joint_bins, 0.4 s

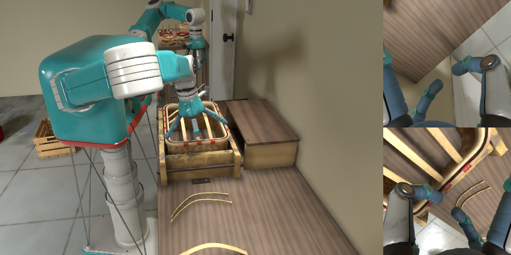R joints 107 62 -92 132 -86 69 -14, 361 -160 172, 16 5 -99, 26 -97 0, 21, tips 0 -17 111, 96 0 109, 0 17 111, -94 0 111. L joints 91 109 -76 135 -69 87 -119, 296 385 227, 0 0 -100, -97 -25 0, 21, tips 0 17 111, 96 0 109, 0 -17 111, -96 0 109. Torso joints 391. Base. Camera 467 -929 628, -14 86 -49, 99 14 -3

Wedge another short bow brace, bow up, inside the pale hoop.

105 184 115 125 121 119 64 42 128 128 128 128 128 128 128 128 128 128 128 128 128 128 128 128 128 128 128 43 128 128 128 128 128 128 128 128 128 128 128 128 129 128 128 128
